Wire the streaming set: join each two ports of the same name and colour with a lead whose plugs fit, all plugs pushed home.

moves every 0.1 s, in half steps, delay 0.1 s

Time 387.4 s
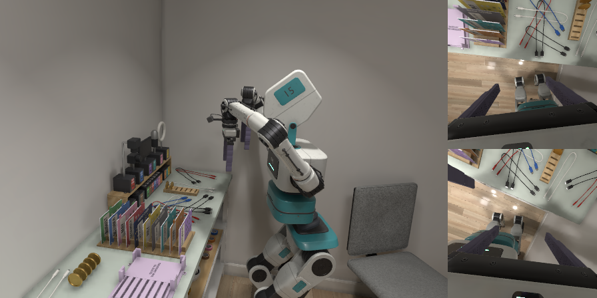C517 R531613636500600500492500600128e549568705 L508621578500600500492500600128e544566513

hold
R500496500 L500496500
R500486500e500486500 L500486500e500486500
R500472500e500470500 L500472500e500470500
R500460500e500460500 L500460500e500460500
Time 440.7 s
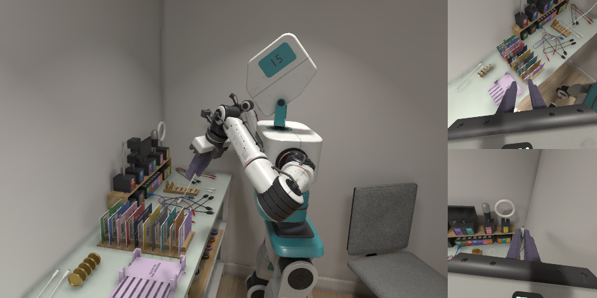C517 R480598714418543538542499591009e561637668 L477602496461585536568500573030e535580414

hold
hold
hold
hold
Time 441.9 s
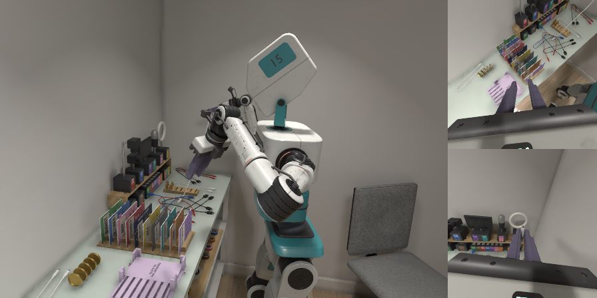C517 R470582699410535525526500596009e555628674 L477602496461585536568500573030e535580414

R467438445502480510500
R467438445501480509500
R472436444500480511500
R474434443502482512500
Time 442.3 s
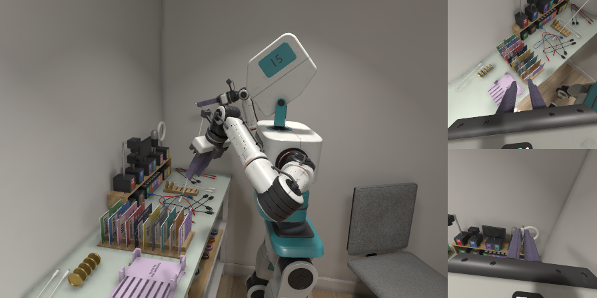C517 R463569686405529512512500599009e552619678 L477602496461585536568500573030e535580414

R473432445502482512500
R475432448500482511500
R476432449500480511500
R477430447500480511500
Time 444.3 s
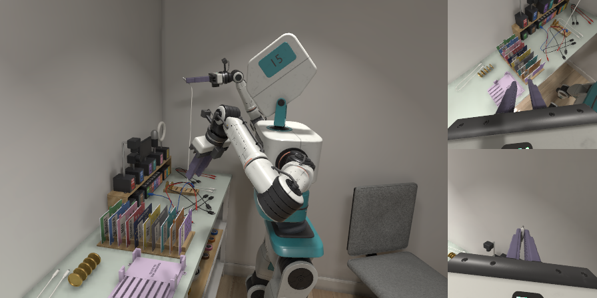C517 R451537656404511476476501597009e552594684 L477602496461585536568500573030e535580414

R491496431496474509500
R491498429496474509500
R493498430498476510500
R494496432498476510500
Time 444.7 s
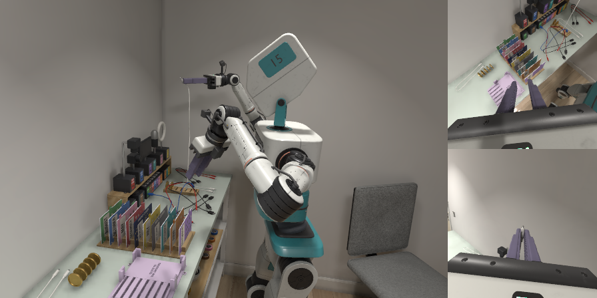C517 R449536639410503456456501590009e552594684 L477602496461585536568500573030e535580414

R495496437497476507500
R495498452498482506500
R497500471498488504500
R500500485
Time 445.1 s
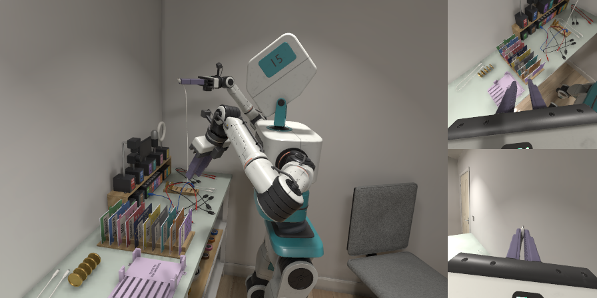C517 R448535627417498444444500583009e552591684 L477602496461585536568500573030e535580414

R500500496499498502500
hold
hold
hold
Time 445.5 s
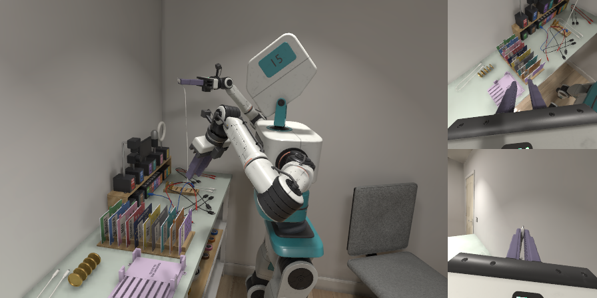C517 R448536625419496442442500581009e552591684 L477602496461585536568500573030e535580414

B500500499
B500500489
B500500471
R501500503 B500500455
R502500505 L500500504 B500500449
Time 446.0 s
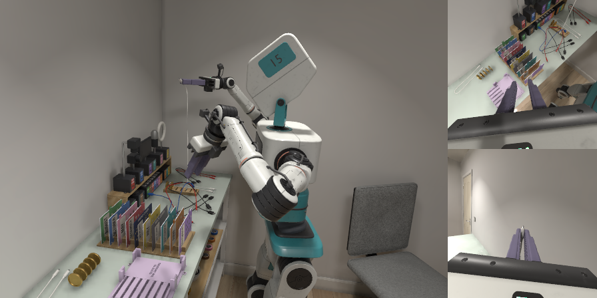C517 R452536632416497447447500585009e563591685 L474602502463585539572500569030e525580417

B500500454
B500500468
L499500497
R498498495 L500500496
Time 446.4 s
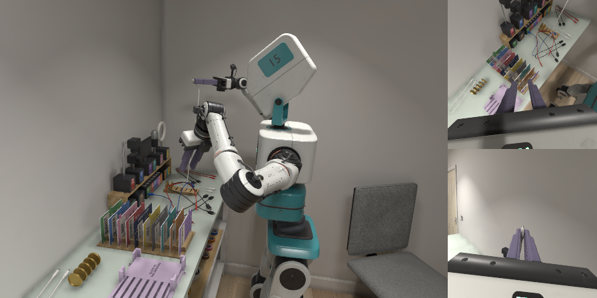C517 R464536647410496457457500590009e577591685 L470602515468585542580500560030e512580423

hold
hold
hold
hold
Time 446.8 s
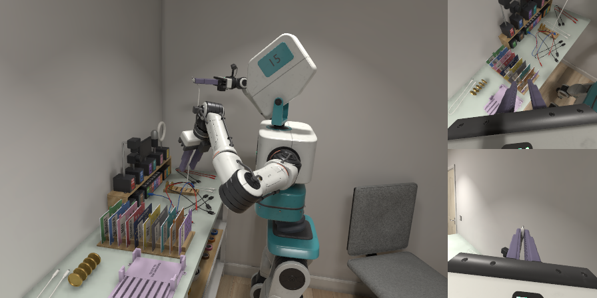C517 R463535646410496457457500590009e576591685 L470602514468585542580500560030e513580423

L500500500
R500500500
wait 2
L499504517502502501500
L497508538504504502505
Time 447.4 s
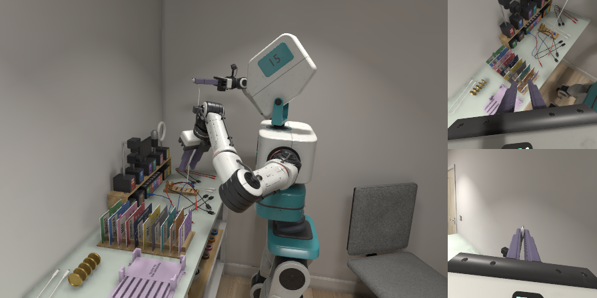C517 R463535646410496457457500590009e576591685 L470602514468585543580500560030e513580423

L492516564505506504500
L491520587507508505509
L491524598508510506500
L491526603508510506505
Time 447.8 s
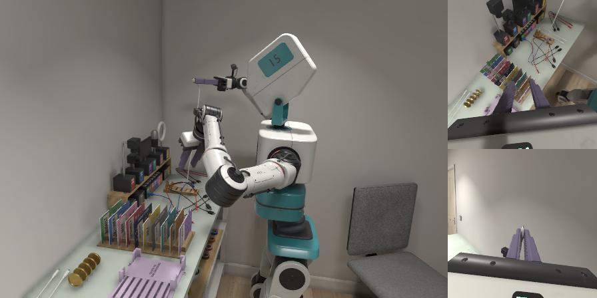C517 R463535646410497457457500590009e576591685 L468606530468582548583500556039e504580429

L490526605510510507500e444500559
L490526605510510507500
L491528603510512507500
L489530602511512505500
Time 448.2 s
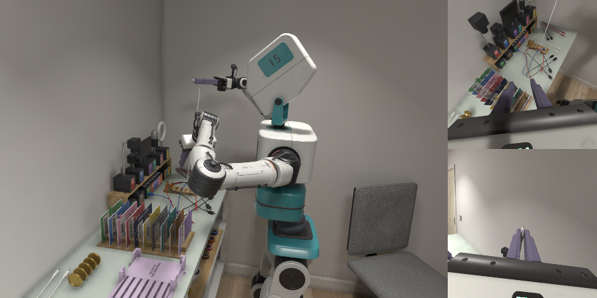C517 R463535646410497457457500590009e576591685 L466612553469577555587500549044e491581442

L489530602511510505500
L489530602510510507500
L489532602510510507500
L490534600513510506500e473530567
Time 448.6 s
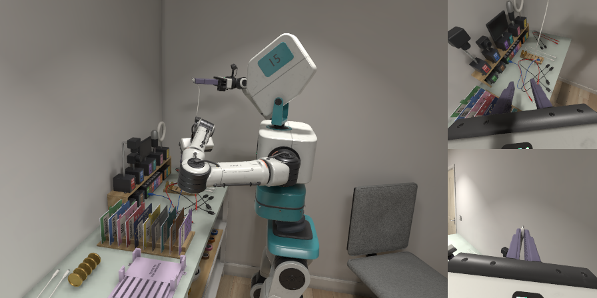C517 R463535646410497457457500590009e576591685 L464619576471572563591500541044e481586458

L490538600513510506500e480532567
L491538598511510505500e483536569
L489540597511510505500e489542567
L489542596513510506500e494542569
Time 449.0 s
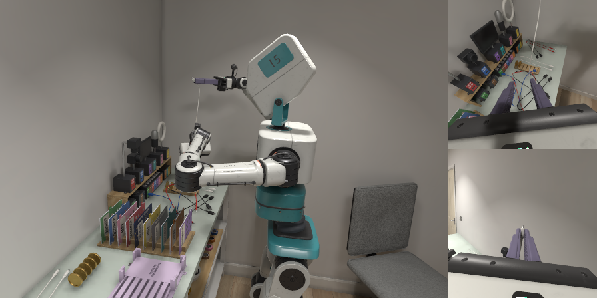C517 R463535646410497457457500590009e576591685 L463627598475566571594500534044e476593474

L490548594514510504500e499546563
L489552591514510504500e503542564
L489558587511510505500e508546562
L489562580511508505500e513550560
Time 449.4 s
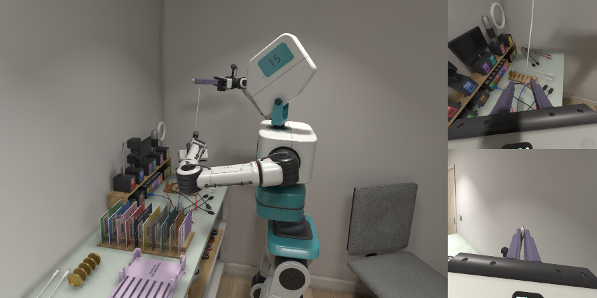C517 R463535646410497457457500590009e576591685 L461640621480557579597500525044e476604492

L491572568509506504500
L492574553506504502500
L495562533504502502500
L496544515
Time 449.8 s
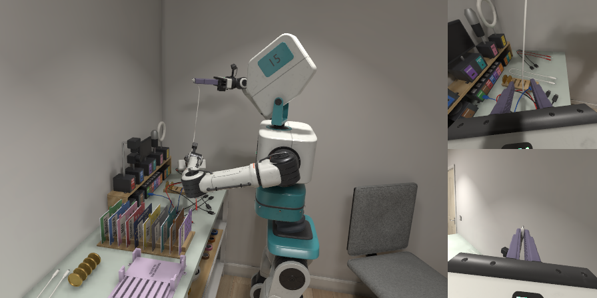C517 R463535646410497457457500590009e576591685 L460653633482554583598500521044e479612501

L494524504
hold
hold
hold
L497506507500500500490
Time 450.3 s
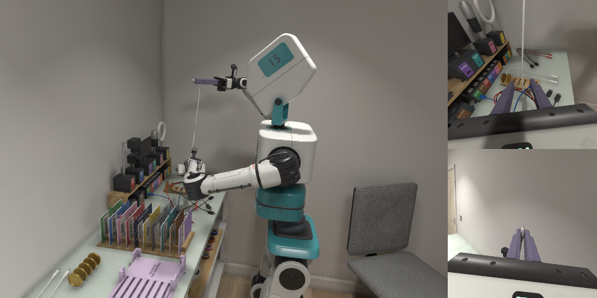C517 R463535646410496457457500590009e576591685 L459657634482553583598500521044e481615504

L496514515500500500479
L496524524
L493528527500500500474
L493526525
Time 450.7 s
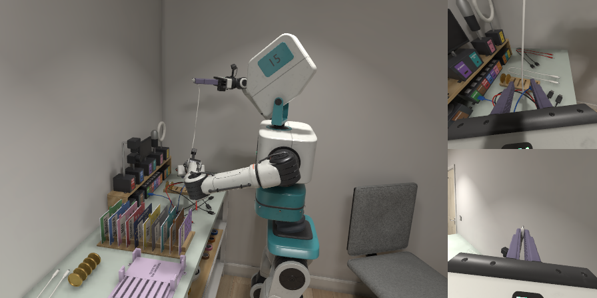C517 R463535646410496457457500590009e576591685 L458661638482553583598500521039e483617509

L494522519500500500489
L496520509
L498520499
L498524495
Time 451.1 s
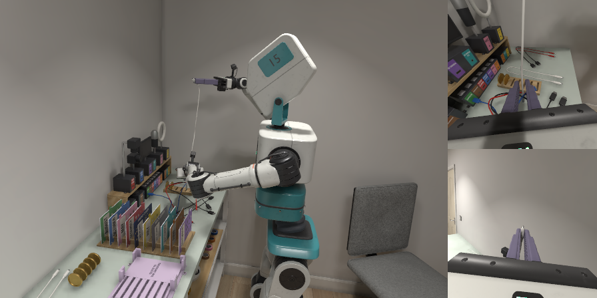C517 R463535646410496457457500590009e576591685 L457666641482553583598500521017e484618513

L498528495
L497530497
L497532497e506508502
L498532495e504508502
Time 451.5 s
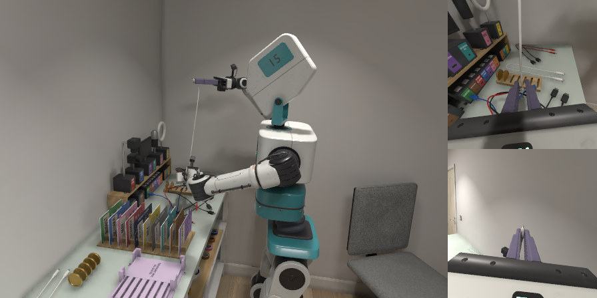C517 R463535646410497457457500590009e576591685 L457671640482553583598500521017e485620513

L498530495e506510502
L497524497e506508502
L499518497e504506502
L499512497e502504501
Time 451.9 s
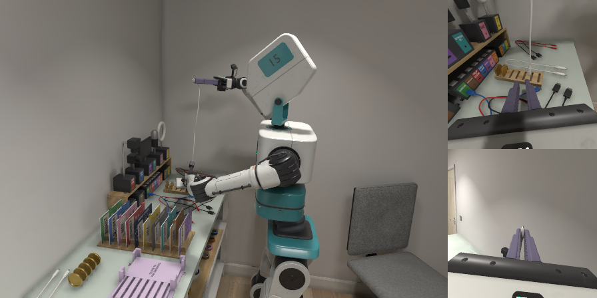C517 R463535646410496457457500590009e576591685 L456678639482553583598500521017e486622513

hold
L500500500
hold
hold
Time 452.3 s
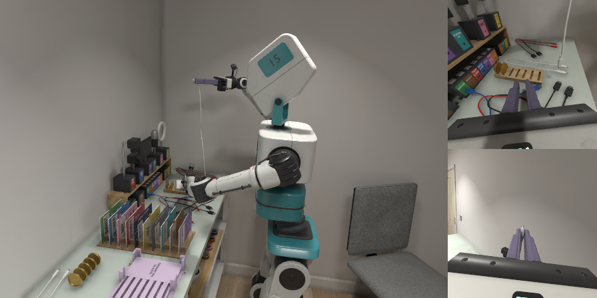C517 R463535646410496457457500590009e576591685 L456679639482553583598500521017e487623513

hold
hold
hold
hold
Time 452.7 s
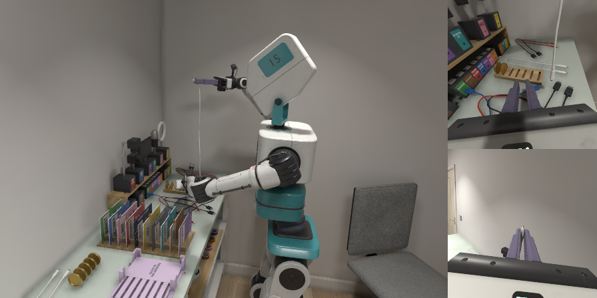C517 R463535646410496457457500590009e576591685 L456679639482553583598500521017e487623513

hold
hold
hold
hold
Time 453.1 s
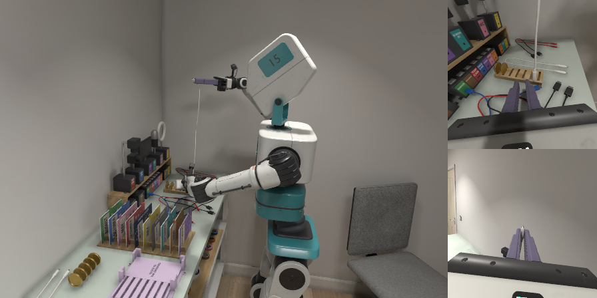C517 R463535646410496457457500590009e576591685 L456679639482553583598500521017e487623513

hold
hold
hold
hold
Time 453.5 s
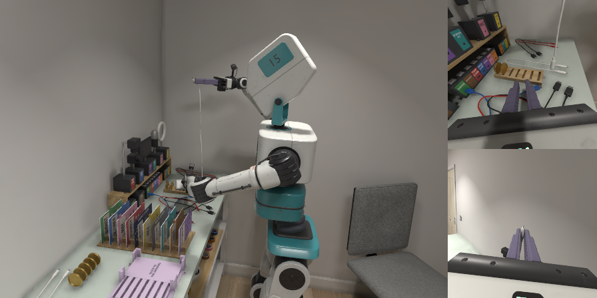C517 R463535646410496457457500590009e576591685 L456679639482553583598500521017e487623513

hold
hold
hold
hold
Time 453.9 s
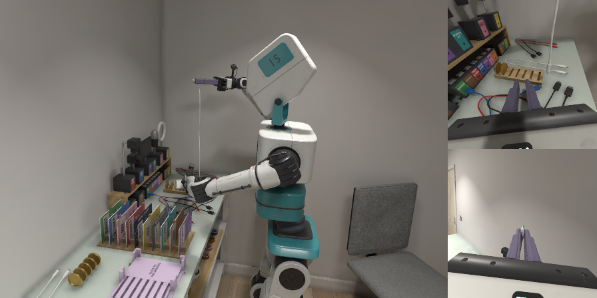C517 R463535646410496457457500590009e576591685 L456679639482553583598500521017e487623513

hold
hold
hold
hold
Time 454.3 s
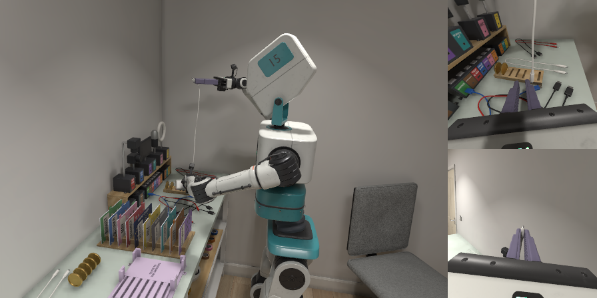C517 R463535646410496457457500590009e576591685 L456679639482553583598500521017e487623513

hold
hold
hold
hold
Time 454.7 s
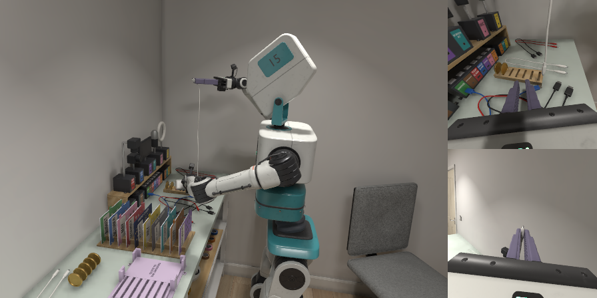C517 R463535646410496457457500590009e576591685 L456679639482553583598500521017e487623513

hold
hold
hold
hold
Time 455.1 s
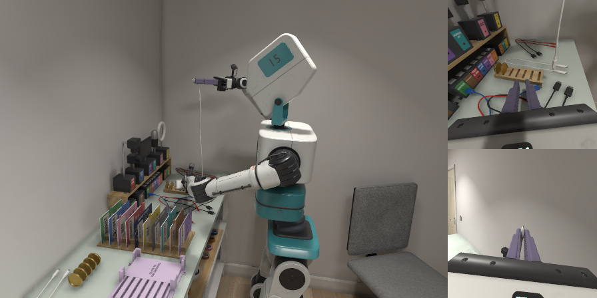C517 R463535646410496457457500590009e576591685 L456679639482553583598500521017e487623513

hold
hold
hold
hold
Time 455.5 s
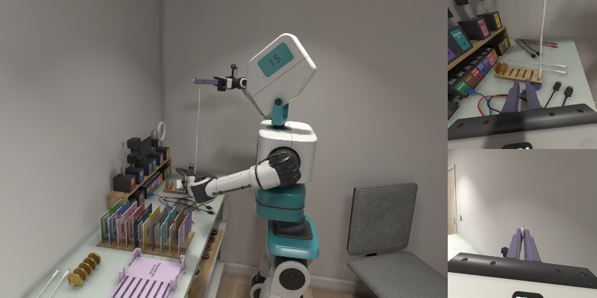C517 R463535646410496457457500590009e576591685 L456679639482553583598500521017e487623513

hold
hold
hold
hold
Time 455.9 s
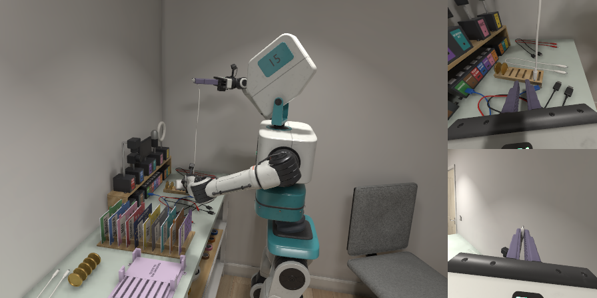C517 R463535646410496457457500590009e576591685 L456679639482553583598500521017e487623513

hold
hold
hold
hold
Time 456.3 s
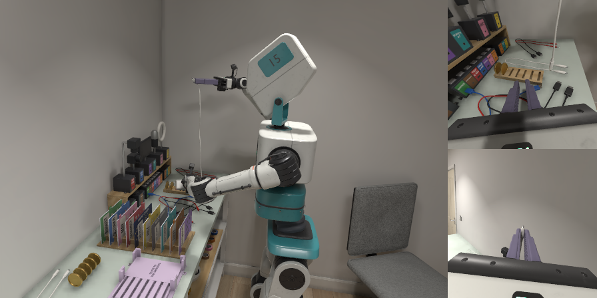C517 R463535646410496457457500590009e576591685 L456679639482553583598500521017e487623513

hold
hold
hold
hold
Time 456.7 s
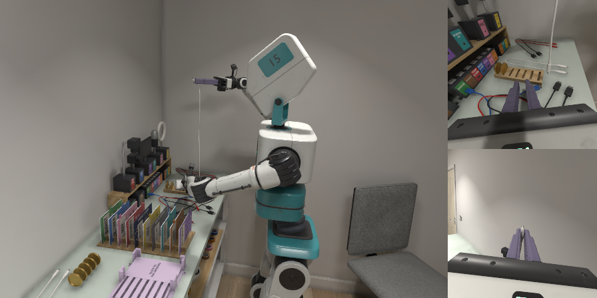C517 R463535646410496457457500590009e576591685 L456679639482553583598500521017e487623513

hold
hold
hold
hold
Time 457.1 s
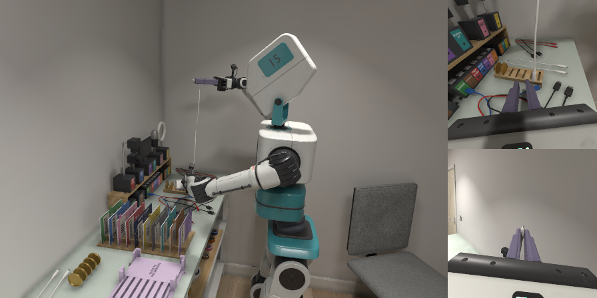C517 R463535646410496457457500590009e576591685 L456679639482553583598500521017e487623513

hold
hold
hold
hold
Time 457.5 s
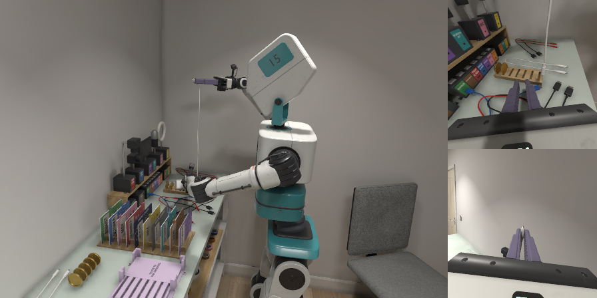C517 R463535646410496457457500590009e576591685 L456679639482553583598500521017e487623513

hold
hold
hold
hold
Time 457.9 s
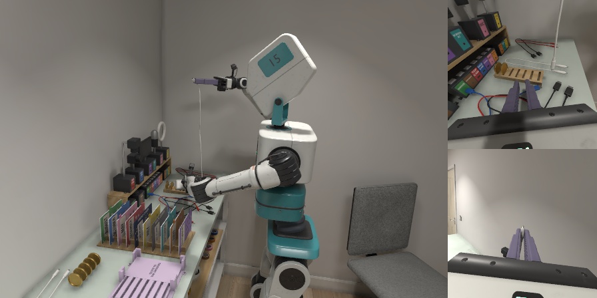C517 R463535646410496457457500590009e576591685 L456679639482553583598500521017e487623513

hold
hold
hold
hold
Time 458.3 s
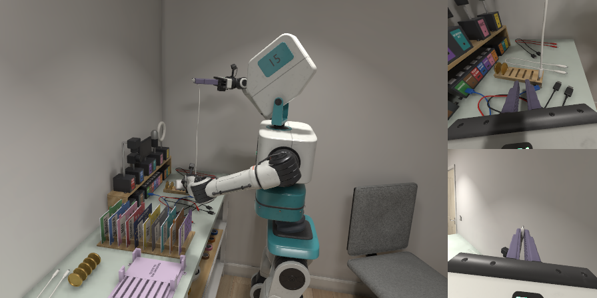C517 R463535646410496457457500590009e576591685 L456679639482553583598500521017e487623513

hold
hold
hold
hold
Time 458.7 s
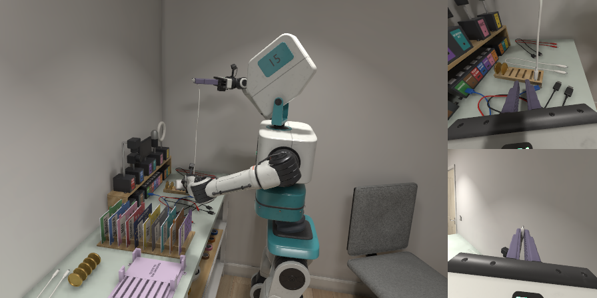C517 R463535646410496457457500590009e576591685 L456679639482553583598500521017e487623513

hold
hold
hold
hold
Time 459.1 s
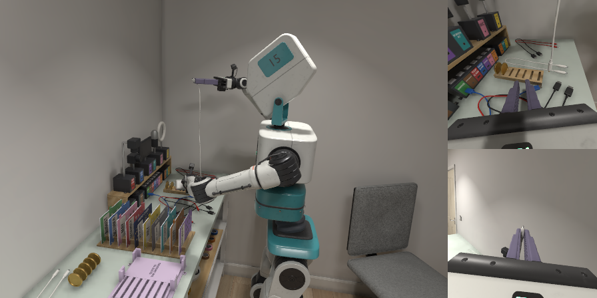C517 R463535646410496457457500590009e576591685 L456679639482553583598500521017e487623513

hold
hold
hold
hold
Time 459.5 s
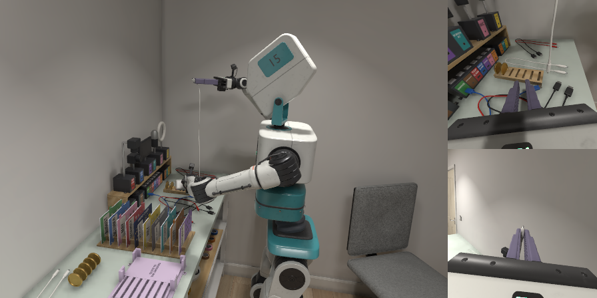C517 R463535646410496457457500590009e576591685 L456679639482553583598500521017e487623513

hold
hold
hold
hold
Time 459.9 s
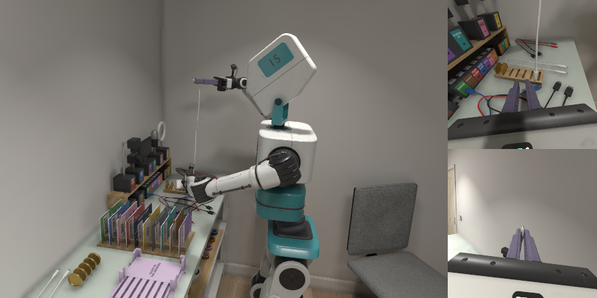C517 R463535646410496457457500590009e576591685 L456679639482553583598500521017e487623513

hold
hold
hold
hold
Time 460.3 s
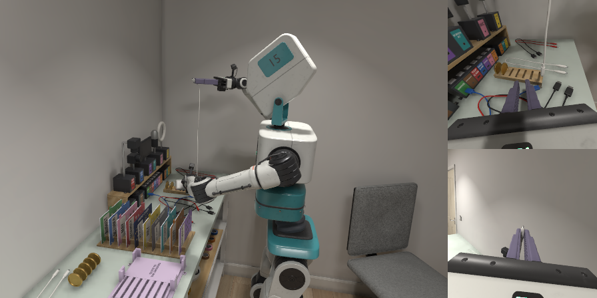C517 R463535646410496457457500590009e576591685 L456679639482553583598500521017e487623513

hold
hold
hold
hold
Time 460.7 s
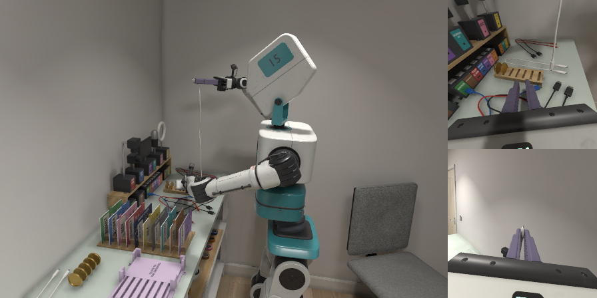C517 R463535646410496457457500590009e576591685 L456679639482553583598500521017e487623513

hold
hold
hold
hold
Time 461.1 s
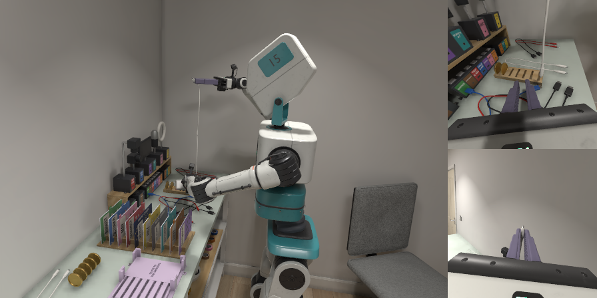C517 R463535646410496457457500590009e576591685 L456679639482553583598500521017e487623513

hold
hold
hold
hold
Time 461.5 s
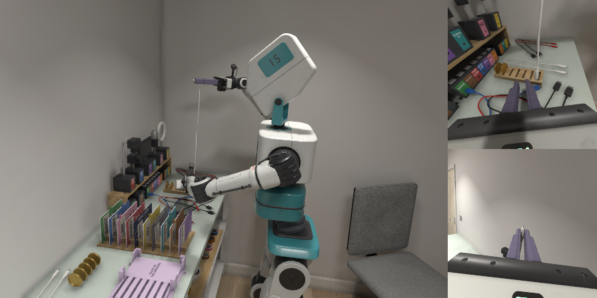C517 R463535646410496457457500590009e576591685 L456679639482553583598500521017e487623513

hold
hold
hold
hold
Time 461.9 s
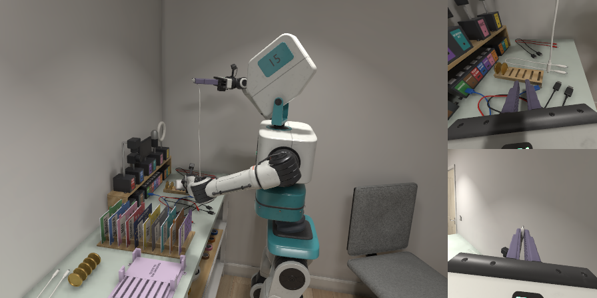C517 R463535646410496457457500590009e576591685 L456679639482553583598500521017e487623513

hold
hold
hold
hold
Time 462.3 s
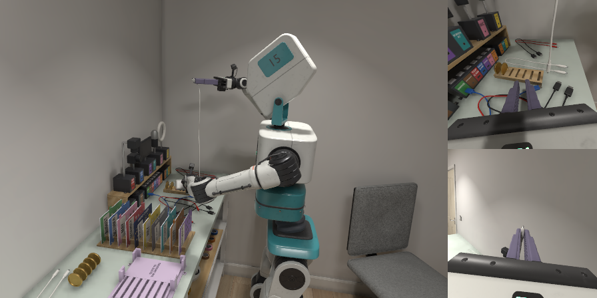C517 R463535646410496457457500590009e576591685 L456679639482553583598500521017e487623513

hold
hold
hold
hold
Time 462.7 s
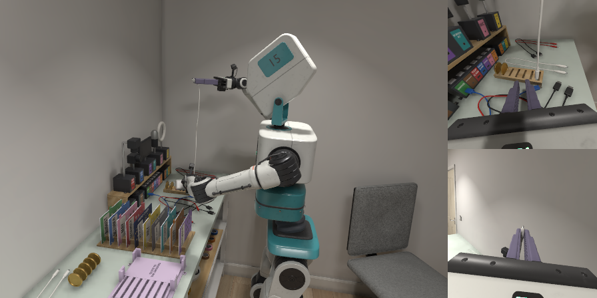C517 R463535646410496457457500590009e576591685 L456679639482553583598500521017e487623513

hold
hold
hold
hold
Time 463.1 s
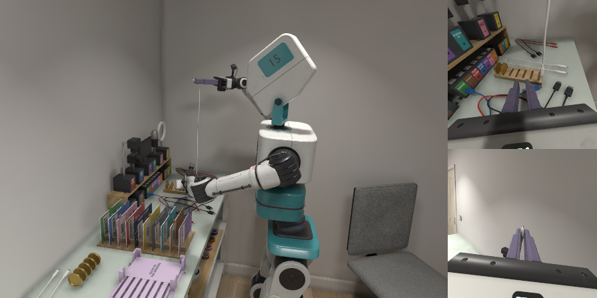C517 R463535646410496457457500590009e576591685 L456679639482553583598500521017e487623513

hold
R502502512500504500500 L501486494500500500503
R506504527501508498500 L503472488500500500506
R509508541500512496500 L505452478
